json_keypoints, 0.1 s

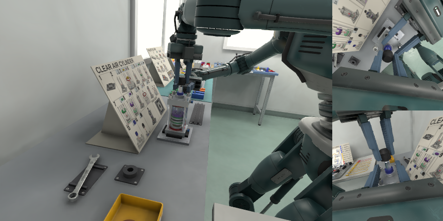R 445 -84 966, 12 99 -1, 99 -12 -1, 40. L 447 -64 1000, 1 0 -100, -91 -42 -1, 27. Base. Camera 376 608 1143, 16 -92 -37, -98 -20 7
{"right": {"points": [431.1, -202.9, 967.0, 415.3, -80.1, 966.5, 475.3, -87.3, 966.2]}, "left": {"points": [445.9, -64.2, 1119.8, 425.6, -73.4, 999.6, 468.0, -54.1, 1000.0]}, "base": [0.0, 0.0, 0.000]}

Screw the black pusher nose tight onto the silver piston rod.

{"right": {"points": [432.7, -188.9, 967.4, 417.2, -66.1, 966.7, 477.2, -73.4, 966.5]}, "left": {"points": [445.6, -64.3, 1121.1, 437.9, -67.2, 1001.0, 456.1, -58.9, 1001.3]}}
